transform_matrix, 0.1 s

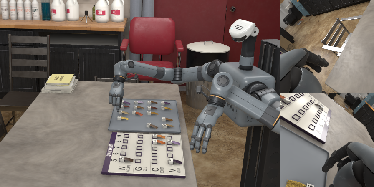R 605 -331 838, 2 3 -100, 46 89 4, 23, tips 16 19 124, 26 73 125, 6 44 75, -13 40 67. L 434 443 1003, 0 0 -100, -71 -70 0, 96, tips 17 13 122, 29 -106 123, 6 -107 125, -18 -107 121. Base. Camera 944 1599 1633, -22 -91 -34, -97 22 2
right matrix: -0.886 0.463 0.020 0.605 0.463 0.886 0.032 -0.331 -0.003 0.038 -0.999 0.838; gripper: 0.023; thumb: 0.016 0.019 0.124; index: 0.026 0.073 0.125; middle: 0.006 0.044 0.075; ring: -0.013 0.040 0.067
left matrix: 0.700 -0.715 -0.002 0.434 -0.715 -0.700 0.002 0.443 -0.003 0.000 -1.000 1.003; gripper: 0.096; thumb: 0.017 0.013 0.122; index: 0.029 -0.106 0.123; middle: 0.006 -0.107 0.125; ring: -0.018 -0.107 0.121
base: 0.000 0.000 0.000

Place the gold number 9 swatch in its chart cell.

right matrix: -0.886 0.463 0.018 0.603 0.463 0.886 0.033 -0.330 -0.001 0.037 -0.999 0.812; thumb: 0.017 0.020 0.123; middle: 0.006 0.044 0.074
left matrix: 0.700 -0.715 -0.002 0.434 -0.715 -0.700 0.002 0.442 -0.002 0.000 -1.000 1.003
